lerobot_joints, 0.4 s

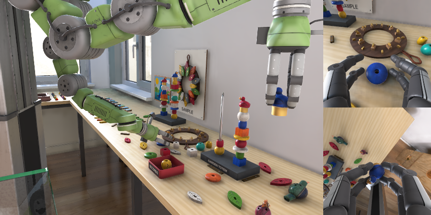R joints 26 44 53 15 122 145 -143, 602 -450 1108, 0 0 -100, -51 -86 0, 17, tips 19 -15 145, 18 18 145, -18 12 144, -18 -17 145. L joints -30 -38 46 62 94 75 -12, 451 218 790, 66 55 -50, 64 -77 0, 60, tips 18 38 146, 18 -38 147, -18 -38 146, -18 38 146. Torso joints 762. Base. Camera 325 -881 1191, 10 97 -22, 99 -11 1
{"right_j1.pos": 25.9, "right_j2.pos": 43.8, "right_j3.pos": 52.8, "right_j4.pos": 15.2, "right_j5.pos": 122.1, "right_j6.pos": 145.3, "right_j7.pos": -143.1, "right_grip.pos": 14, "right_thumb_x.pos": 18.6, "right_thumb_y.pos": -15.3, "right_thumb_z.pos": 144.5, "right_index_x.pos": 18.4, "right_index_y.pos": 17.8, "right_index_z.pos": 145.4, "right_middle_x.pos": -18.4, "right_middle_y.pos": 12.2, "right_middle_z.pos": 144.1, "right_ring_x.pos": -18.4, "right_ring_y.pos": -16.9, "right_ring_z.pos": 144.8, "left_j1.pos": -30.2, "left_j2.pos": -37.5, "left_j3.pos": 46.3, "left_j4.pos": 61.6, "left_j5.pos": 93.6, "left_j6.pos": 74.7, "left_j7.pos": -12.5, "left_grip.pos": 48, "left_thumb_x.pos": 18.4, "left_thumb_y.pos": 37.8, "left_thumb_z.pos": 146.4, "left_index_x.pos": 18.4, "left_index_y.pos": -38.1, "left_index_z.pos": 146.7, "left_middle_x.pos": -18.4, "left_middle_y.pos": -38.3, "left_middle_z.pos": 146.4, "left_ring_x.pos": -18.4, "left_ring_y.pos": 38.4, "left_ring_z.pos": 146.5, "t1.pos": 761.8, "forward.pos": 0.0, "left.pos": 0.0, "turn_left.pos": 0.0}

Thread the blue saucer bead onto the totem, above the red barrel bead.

{"right_j1.pos": 25.9, "right_j2.pos": 43.9, "right_j3.pos": 52.7, "right_j4.pos": 15.2, "right_j5.pos": 122.1, "right_j6.pos": 145.3, "right_j7.pos": -143.1, "right_grip.pos": 1, "right_thumb_x.pos": 18.8, "right_thumb_y.pos": -9.0, "right_thumb_z.pos": 142.2, "right_index_x.pos": 18.4, "right_index_y.pos": 0.8, "right_index_z.pos": 138.4, "right_middle_x.pos": -18.4, "right_middle_y.pos": 5.3, "right_middle_z.pos": 141.1, "right_ring_x.pos": -17.9, "right_ring_y.pos": -2.5, "right_ring_z.pos": 138.8, "left_j1.pos": -30.2, "left_j2.pos": -37.2, "left_j3.pos": 45.9, "left_j4.pos": 61.3, "left_j5.pos": 93.7, "left_j6.pos": 74.4, "left_j7.pos": -12.1, "left_grip.pos": 33, "left_thumb_x.pos": 18.4, "left_thumb_y.pos": 28.6, "left_thumb_z.pos": 145.5, "left_index_x.pos": 18.4, "left_index_y.pos": -25.5, "left_index_z.pos": 144.8, "left_middle_x.pos": -18.4, "left_middle_y.pos": -26.0, "left_middle_z.pos": 144.8, "left_ring_x.pos": -18.4, "left_ring_y.pos": 25.9, "left_ring_z.pos": 144.8, "t1.pos": 761.8, "forward.pos": 0.1, "left.pos": 0.1, "turn_left.pos": 0.0}
